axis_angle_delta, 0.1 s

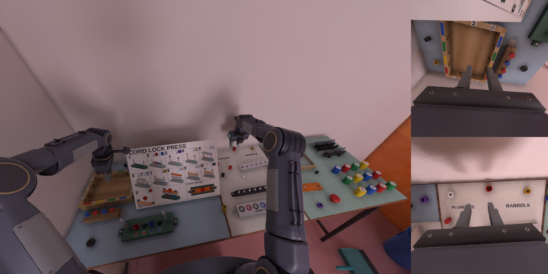R 697 -316 113, 31 2 -95, 5 -100 0, 36. L 545 352 159, -2 21 -98, -99 -12 0, 32. Base. Camera 58 -15 736, 76 -14 -64, -18 -98 0

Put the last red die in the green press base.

right position: 3.4 -2.1 -2.8; rotation: -0.07 -0.48 -0.87 2.5
left position: 0.0 0.0 0.0
